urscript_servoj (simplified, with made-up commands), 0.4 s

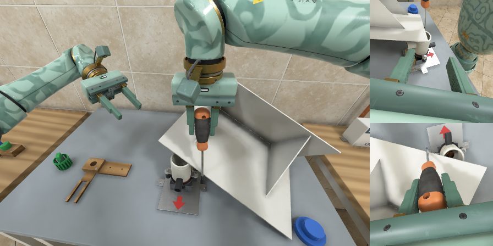R joints 123 9 -89 88 -110 120 -142, 460 9 258, -1 -4 -100, -2 100 -4, 34. L joints 94 43 -69 63 -88 135 -135, 528 213 248, -45 -77 -45, -87 50 1, 54. Torso joints 241. Base. Head 8 39. Camera 193 12 487, 77 10 -63, 13 -99 0
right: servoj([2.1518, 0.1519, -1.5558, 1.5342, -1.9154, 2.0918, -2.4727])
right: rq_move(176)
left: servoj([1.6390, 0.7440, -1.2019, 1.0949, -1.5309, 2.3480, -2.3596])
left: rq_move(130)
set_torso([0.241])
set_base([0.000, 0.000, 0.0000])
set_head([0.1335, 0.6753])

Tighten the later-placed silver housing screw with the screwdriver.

right: servoj([2.1211, 0.1800, -1.5239, 1.5640, -1.9206, 2.0518, -2.4390])
right: rq_move(255)
left: servoj([1.6408, 0.7436, -1.2026, 1.0930, -1.5314, 2.3502, -2.3612])
set_base([0.000, 0.000, 0.0007])
